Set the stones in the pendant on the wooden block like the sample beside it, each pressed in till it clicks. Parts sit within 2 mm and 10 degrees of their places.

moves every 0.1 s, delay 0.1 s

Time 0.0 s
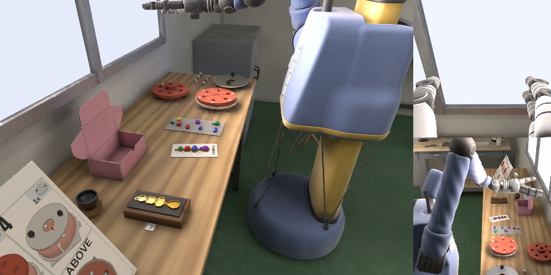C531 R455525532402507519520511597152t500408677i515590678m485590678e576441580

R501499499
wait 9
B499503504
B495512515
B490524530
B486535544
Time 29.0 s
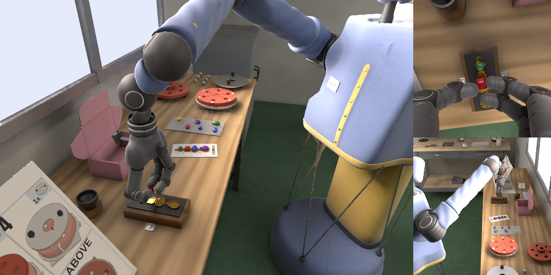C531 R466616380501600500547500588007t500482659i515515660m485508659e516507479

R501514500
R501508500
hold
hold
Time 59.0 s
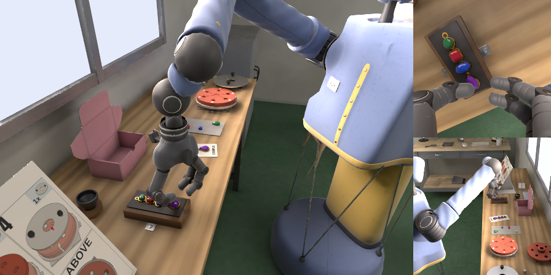C531 R483617381500600500571500570025t500476659i515523660m485523660e514505485

R501512501
R501515501t500500501
R501519501
R502518502t500499504
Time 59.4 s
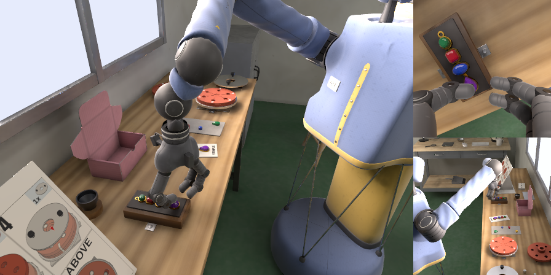C531 R482619381499600499571501570023t500477654i515523660m485523660e512506486

Rt500498506
Rt500498507
Rt500497509
R503514503t500490511i500506500m500506500
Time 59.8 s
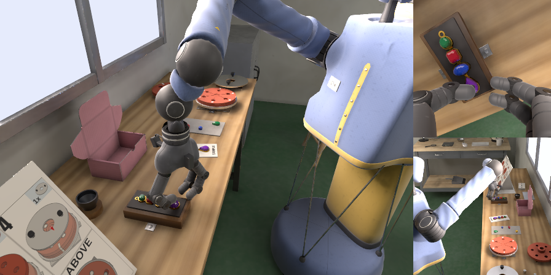C531 R482620380498600498571502570022t500478653i515523660m485523660e512507486

R503506503t500482511i500510500m500510500
R503497503t500480512i500509500m500509500
R502488501t500479511
R500481500501501500500t500481509
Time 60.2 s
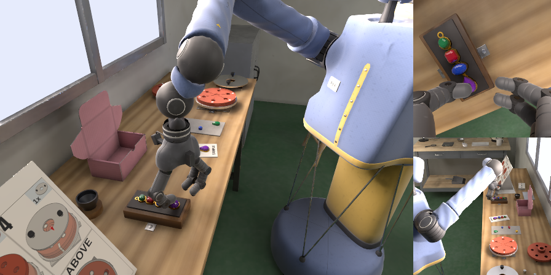C531 R483617381499600499571501570046t500464662i515532660m485532660e513505487

R501481500498500503500t500490502i500501500
R503483501494500505500t500506495
R503486502489500509500t500510494
R502488503486500512500t500509495e486490544
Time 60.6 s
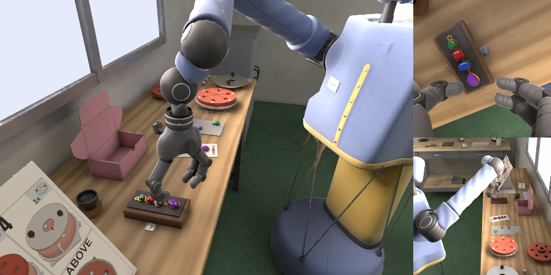C531 R482611381491599491571513569049t500461661i515533660m485533660e511500496

R502488502484500513500
R503489501483500514500
R503489501483500514500
R502489501483500514500
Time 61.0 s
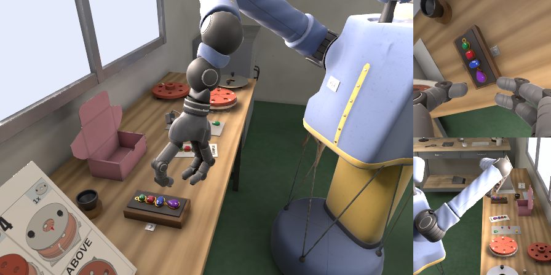C531 R483606381472590468565543563045t500465659i515533660m485533660e506497514

R502488500483500514500
R502486500483500514500
R502484500484499513500e494502525
R502482500485499512500
